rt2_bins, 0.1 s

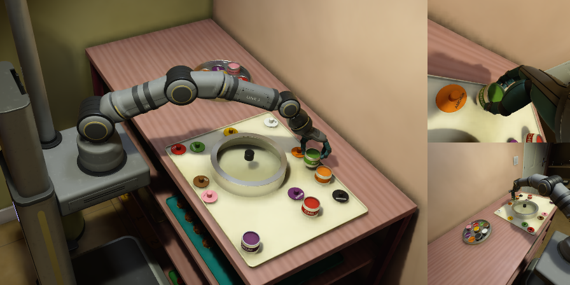R 645 -285 61, 0 0 -100, 81 -59 0, 42, tips 14 14 104, 17 68 105, 3 68 105. Base. Camera -244 -1098 1141, 40 62 -67, 86 -50 5

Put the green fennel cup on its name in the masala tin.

0 128 145 134 129 129 128 168 127 122 131 128 132 130 128 130 129 128 128 128
